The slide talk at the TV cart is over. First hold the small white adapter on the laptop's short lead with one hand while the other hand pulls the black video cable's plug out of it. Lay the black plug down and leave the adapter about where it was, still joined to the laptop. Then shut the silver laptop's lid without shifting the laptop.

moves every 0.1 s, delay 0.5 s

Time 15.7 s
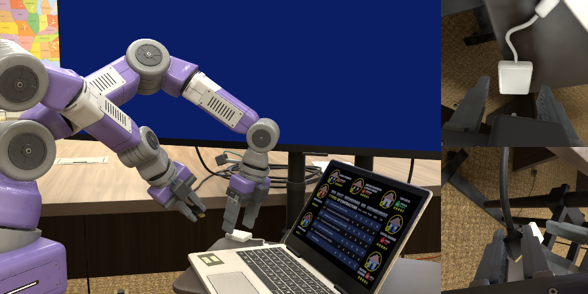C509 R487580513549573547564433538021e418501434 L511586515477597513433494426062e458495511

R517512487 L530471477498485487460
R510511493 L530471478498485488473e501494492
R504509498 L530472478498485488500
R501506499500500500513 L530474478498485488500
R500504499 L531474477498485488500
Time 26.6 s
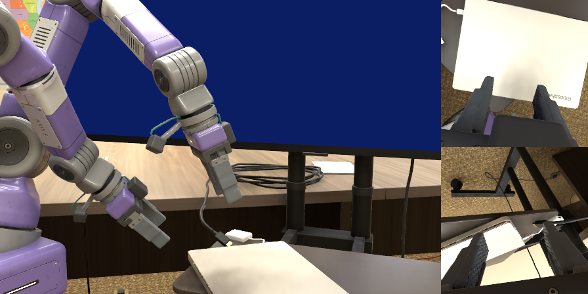C509 R471580479564570530479478595070e418485411 L504554454536593511529500404067e431460484

hold
R499500500
hold
R499500500
hold
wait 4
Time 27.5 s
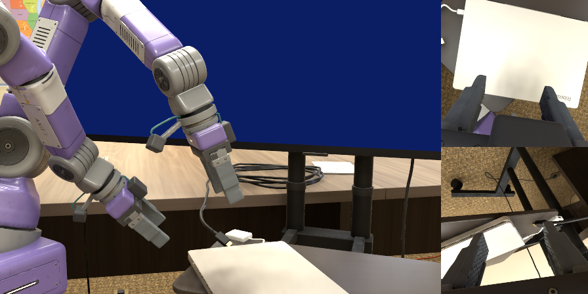C509 R470579479564570530479478595070e418485411 L504554454536593511529500404071e431460484

hold
hold
hold
hold
hold
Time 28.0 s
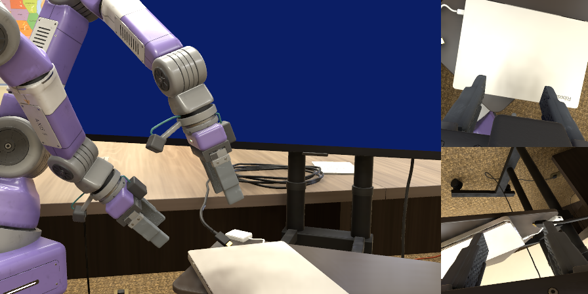C509 R470579479564570530479478595070e418485411 L504554454536593511529500404071e431460484

hold
hold
hold
hold
hold
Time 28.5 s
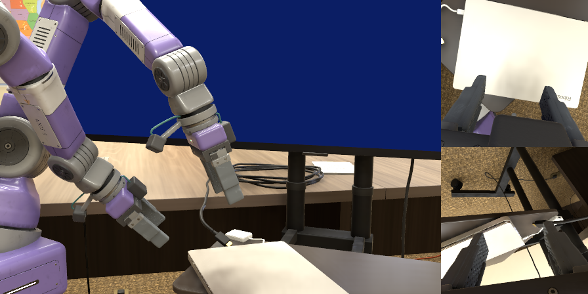C509 R470579479564570530479478595070e418485411 L504554454536593511529500404071e431460484

done
